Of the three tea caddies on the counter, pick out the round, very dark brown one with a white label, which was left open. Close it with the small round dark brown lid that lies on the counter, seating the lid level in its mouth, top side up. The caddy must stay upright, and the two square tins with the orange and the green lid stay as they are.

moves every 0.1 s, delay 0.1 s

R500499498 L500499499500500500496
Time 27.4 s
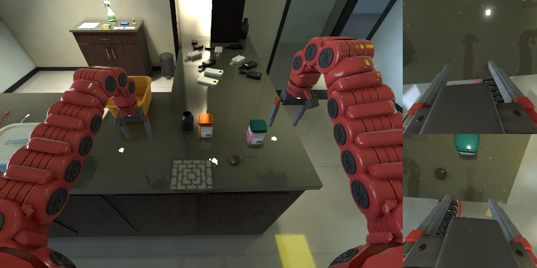C547 R578616369500600500600500501080e582554320 L437637373500600500600500501080e430567324

L506500500501501498500
L517501504503504496500
L534504510507508493500
L551507516510512490500
R500499499 L564509520512514488500
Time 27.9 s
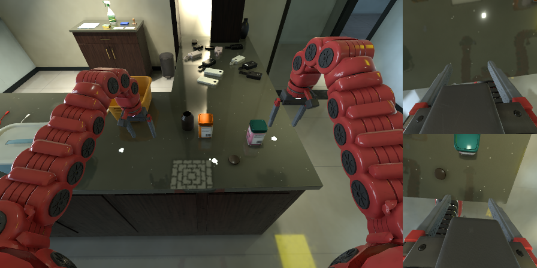C547 R578616369500600500600500501080e582554320 L444638375505600504600495496076e431568324

L571510523514516487500
L573511522515516487500
L573512520515517488500
L565511515514515490500
L553509509512513492500e524533496
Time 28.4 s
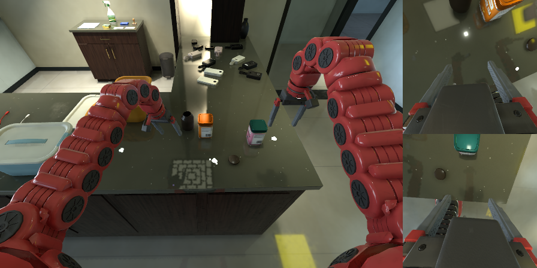C547 R578616369500600500600500501080e582554320 L472643384524595518594482472076e439577324

L541507505510510494500e527541494
L534505503509508495500e531545493
L532507501508507495500e533541493
L535509500509508495500e539540490
L540512496509510495500e546540487
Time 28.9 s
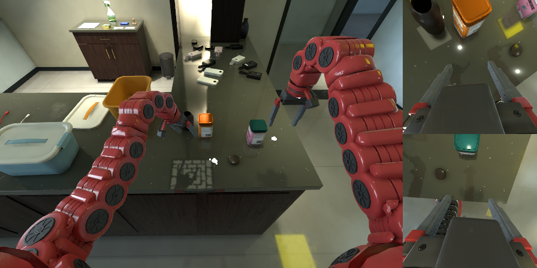C547 R578616369500600500600500501080e582553320 L489646387535590526588479456076e451591322

L544514493510511495500e549538484
L551517489512513495500e556539479
L558520485515515495500e561541473
L563523479516516495500e564545468
Re499498502 L564526475517517495500e556548466
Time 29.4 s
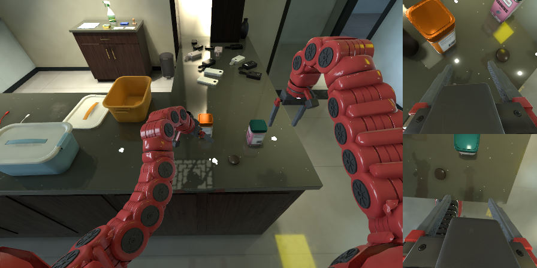C547 R578616369500600500600500501080e582553320 L509653383547582533576481438076e471607314

Re499498501 L562526474517517495500e544549467
L561526475518517495500e534544467
L555523480517515496500e524536473
L548521484515513496500
L538516490512511497500
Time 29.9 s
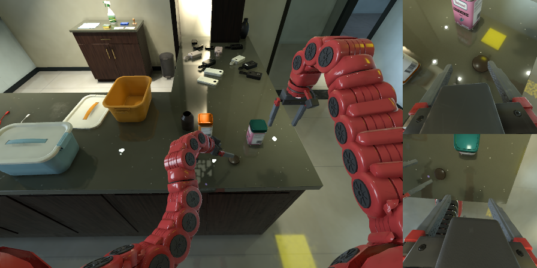C547 R578616369500600500600500501080e581553321 L533663374561570537559493419076e489625301

L529513493509508497500
L516507497507505498500
hold
L501499499
hold
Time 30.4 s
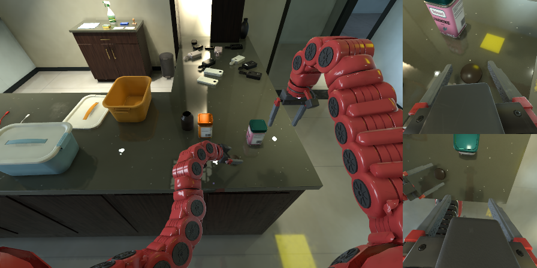C547 R578616369500600500600500501080e581553320 L543668372566564539550500414076e492631296

hold
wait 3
L498497499
hold
hold
hold
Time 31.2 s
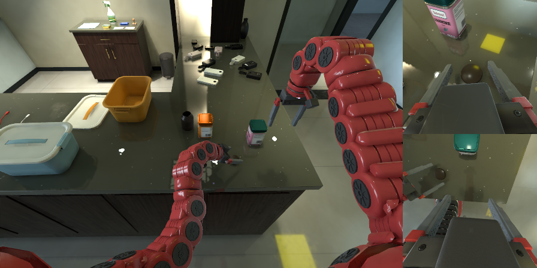C547 R578616369500600500600500501080e581553321 L543668372566564539551500414076e492631296

L500504499
L501511499
L502519500
L502522500500500500496
L501520499
L500514498
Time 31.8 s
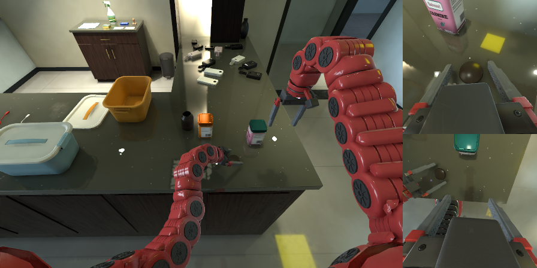C547 R578616369500600500600500501080e581553321 L544674373566564539550500414074e491633296

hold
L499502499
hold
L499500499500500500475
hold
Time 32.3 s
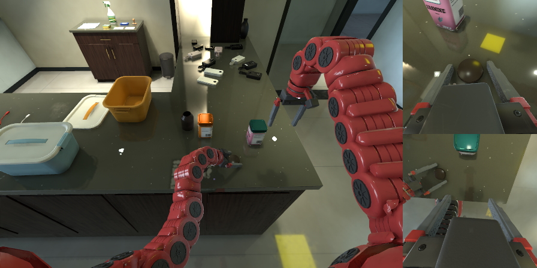C547 R578616370500600500600500501080e582553321 L544677373566564539551500414072e490635297

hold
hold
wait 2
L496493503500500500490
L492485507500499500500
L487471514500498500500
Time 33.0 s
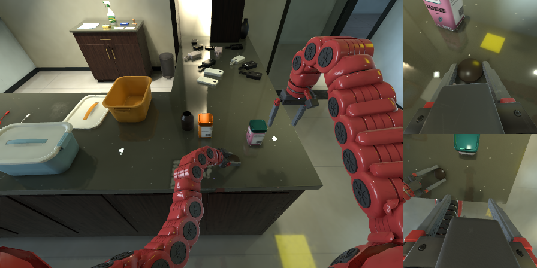C547 R578616370500600500600500501080e581553321 L544677373566564539551500414054e490635297

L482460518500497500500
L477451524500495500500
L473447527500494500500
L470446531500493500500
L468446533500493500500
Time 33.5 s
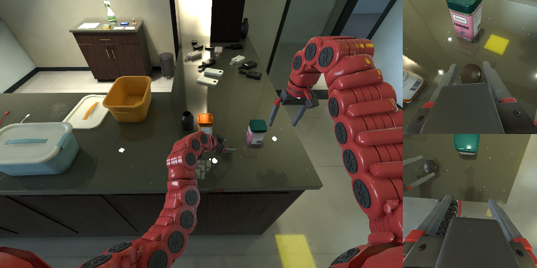C547 R578616369500600500600500501080e581553321 L535660382563564543556500417055e487627303

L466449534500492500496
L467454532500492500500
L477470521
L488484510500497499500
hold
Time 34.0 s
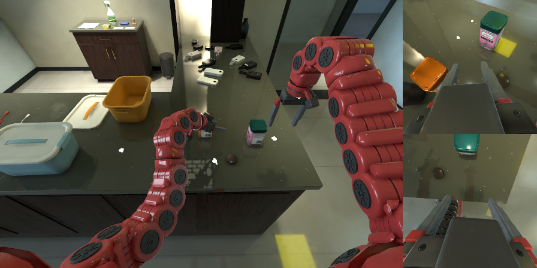C547 R578616369500600500600500501080e582553320 L524643394559565549564500423047e479615314

hold
hold
L506502491500502500529
L514507483500505500500
L525516471500509500500
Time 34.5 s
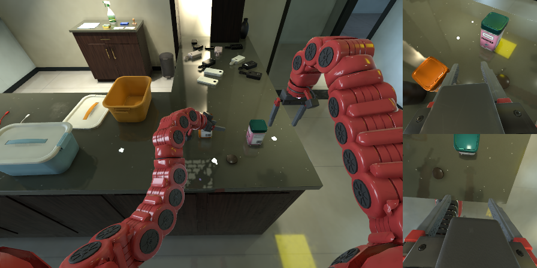C547 R578616369500600500600500501080e582553320 L524642394559564548563500423047e478615314

L532525463500512500500
L534534459500515500500
L532541460500515500500
L525543465500514500500
L518540472500512500500
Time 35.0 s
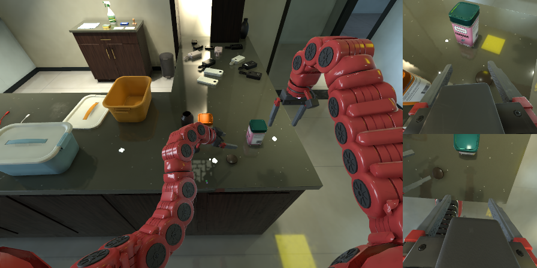C547 R578616369500600500600500501080e581553321 L536654380567564537549500413076e485622307

L512534479500510500500
L507526485500507500500
L503515491501504500500
L500506496
hold
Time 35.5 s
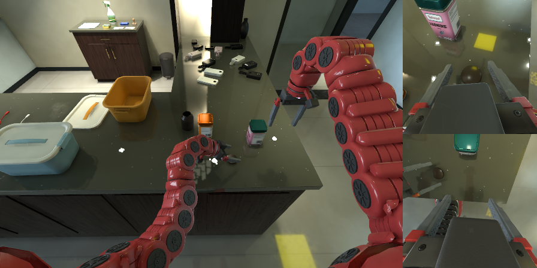C547 R578616369500600500600500501080e581553320 L541667372571564529538500408076e486630303

L498498500500500500500
hold
L499498499
L499502499
L499509499
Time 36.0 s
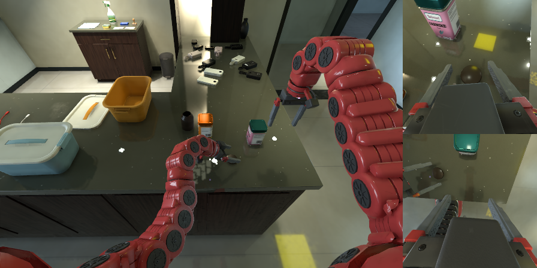C547 R578616369500600500600500501080e581553320 L541667373571564529538500408076e485630303

L498517499
L498523499
L499523498500500500496
L499518498
L499510499
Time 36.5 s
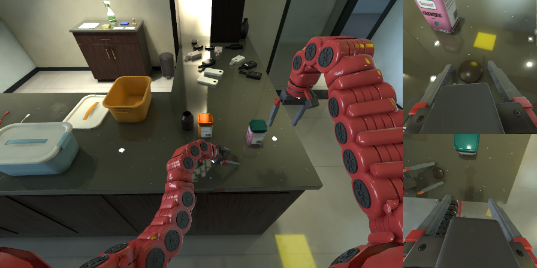C547 R578616369500600500600500501080e581553320 L541675372571565529538500407072e484633303

hold
hold
hold
L499500499500500500475
hold
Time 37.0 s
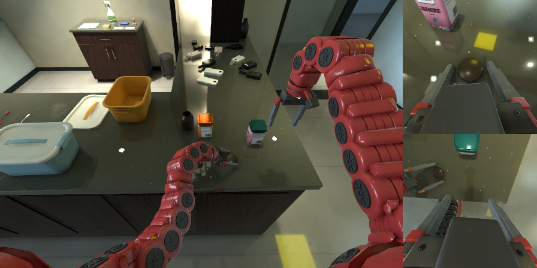C547 R578616369500600500600500501080e582553321 L541677373571564529538500408072e483634303

hold
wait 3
L496492502500498500490
L493484507500496500500
L488470514500493500500
L483460520500490500500
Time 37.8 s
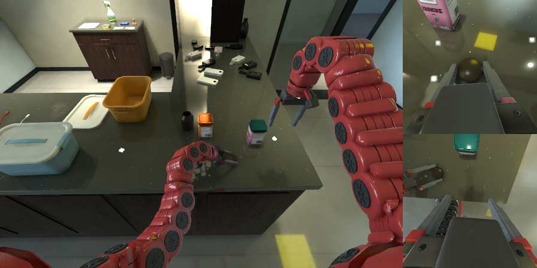C547 R578616369500600500600500501080e581553320 L540675373570564530540500408054e483634303

L478451525500487500500
L476448528500486500500
L473446531500485500500
L470447534500484500500
L468449535500484500500
